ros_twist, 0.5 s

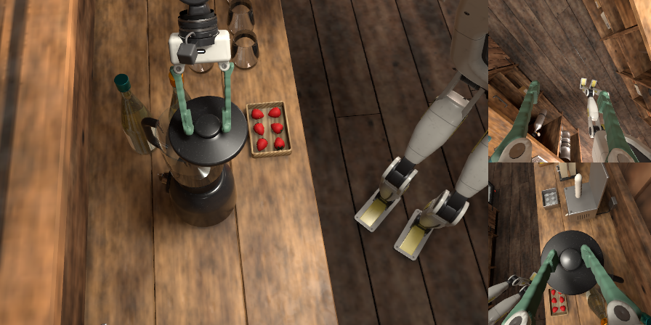R 676 -408 432, 42 40 -81, 68 -73 -1, 50. L 470 441 433, 0 0 -100, 0 -100 0, 124. Camera 983 -73 1204, -34 -27 -90, -63 78 0

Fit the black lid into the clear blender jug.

right_twist: {linear: {x: 0.008, y: -0.083, z: -0.037}, angular: {x: -0.01, y: 0.00, z: -0.01}}
right_gripper: {position: 0.040}
left_twist: {linear: {x: 0.000, y: 0.000, z: 0.000}, angular: {x: 0.00, y: 0.00, z: 0.00}}
left_gripper: {position: 0.124}
